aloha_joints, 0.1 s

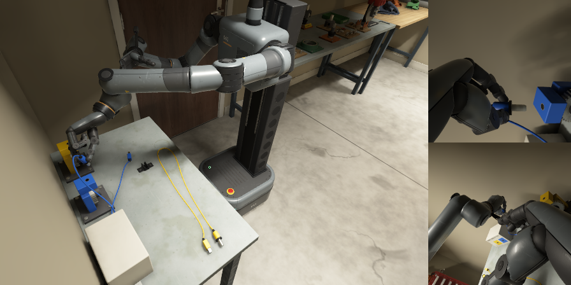R joints 15 28 3 106 -85 60 -138, 529 -86 293, -15 99 -4, 98 15 -10, 96, tips 17 -13 122, 29 106 124, 6 107 125, -18 107 121. L joints 93 33 -85 48 -142 60 -152, 824 176 207, 32 67 -66, -95 23 -22, 1, tips 15 -35 123, 25 -59 124, 6 -45 64, -14 -43 57. Torso joints 597. Base. Camera 818 797 769, -44 -58 -69, -82 57 5
[1.620, 0.580, -1.479, 0.839, -2.480, 1.042, -2.648, 0.01, 0.015, -0.035, 0.123, 0.025, -0.059, 0.124, 0.006, -0.045, 0.064, -0.014, -0.043, 0.057, 0.258, 0.492, 0.048, 1.846, -1.481, 1.047, -2.416, 1.00, 0.017, -0.013, 0.122, 0.029, 0.106, 0.124, 0.006, 0.107, 0.125, -0.018, 0.107, 0.121, 0.597, 0.000, 0.000, 0.000]

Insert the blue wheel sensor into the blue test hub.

[1.647, 0.540, -1.579, 0.786, -2.503, 1.003, -2.645, 0.00, 0.026, -0.067, 0.108, 0.023, -0.028, 0.107, 0.006, -0.045, 0.064, -0.013, -0.042, 0.057, 0.256, 0.490, 0.047, 1.846, -1.480, 1.047, -2.420, 1.00, 0.017, -0.013, 0.122, 0.029, 0.106, 0.124, 0.006, 0.107, 0.125, -0.018, 0.107, 0.121, 0.599, 0.000, 0.000, 0.000]
